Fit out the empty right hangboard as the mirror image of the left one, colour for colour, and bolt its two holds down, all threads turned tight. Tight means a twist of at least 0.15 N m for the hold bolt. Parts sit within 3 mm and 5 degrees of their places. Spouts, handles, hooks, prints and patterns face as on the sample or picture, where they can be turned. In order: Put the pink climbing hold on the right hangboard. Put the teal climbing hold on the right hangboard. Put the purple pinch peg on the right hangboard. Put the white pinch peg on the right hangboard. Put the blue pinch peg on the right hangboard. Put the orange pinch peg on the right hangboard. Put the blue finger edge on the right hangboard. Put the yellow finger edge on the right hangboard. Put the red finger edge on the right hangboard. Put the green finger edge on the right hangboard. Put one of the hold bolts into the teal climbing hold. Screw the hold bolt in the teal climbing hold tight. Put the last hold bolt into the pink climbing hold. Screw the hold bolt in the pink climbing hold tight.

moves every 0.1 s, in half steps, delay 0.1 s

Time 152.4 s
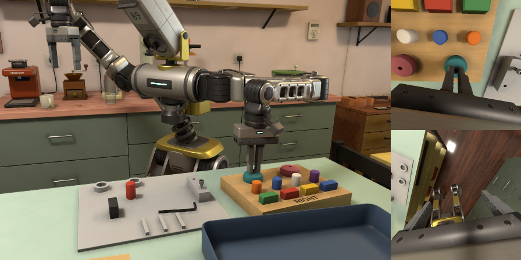C516 R395524517500600500418500557110e380485586 L540586454500600500400500493010e594536502

L500500500500608500500e498504496
L500502500500608500500
L500502500500610500500
L500502500500610500500e499502498
L500502500500608500500
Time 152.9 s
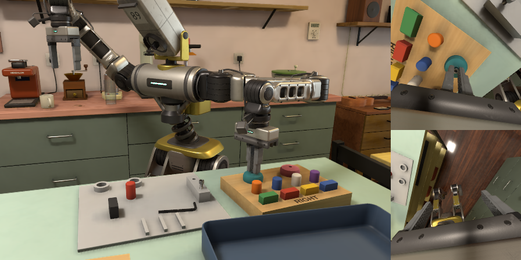C516 R395524518500600500418500557110e380485586 L540586454500600500451500587010e594536502

L500502500500608500500
L500502500500610500500e502508499
L500502500498610501500
L500502500498608501500
L500502500500608500500
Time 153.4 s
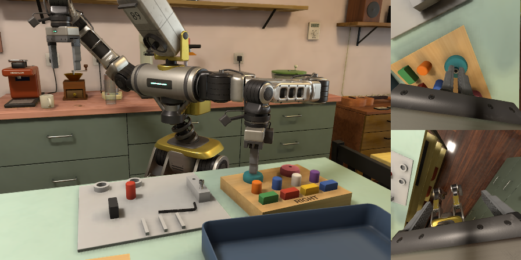C516 R395524517500600500418500557110e380485586 L540587454500600500539500592010e594537502

L500502500500608500500e502506499
L500502500500594500500
L500504500500566500500
L500506500500544500500
L500508500500538500500
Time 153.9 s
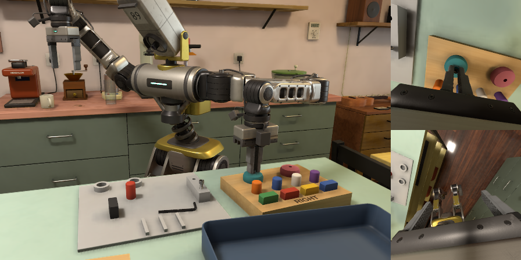C516 R395524518500600500418500557110e380484586 L540587454500600500594500535010e594538501

L500508500500538500500
L500510500500538500500
L500506500500530500500
L500504500501516502500
L500502500
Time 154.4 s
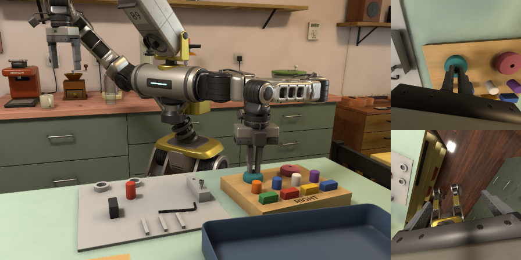C516 R395524518500600500418500557110e380485586 L540587454500600500600500507010e594537502

hold
L500502500500502500500
hold
hold
L500502500500502500517
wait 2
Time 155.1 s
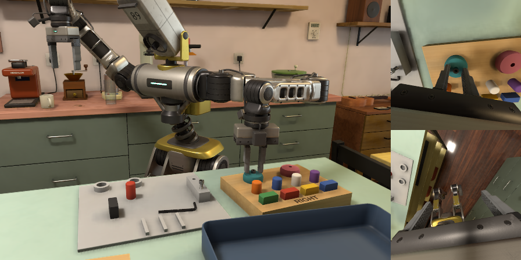C516 R395524517500600500418500557110e380485586 L540587454500600500600500505027e594537502

hold
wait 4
L500498500500476500500
L500500500500438500500e502506499
L500500500500410500500
L500500500500402500500
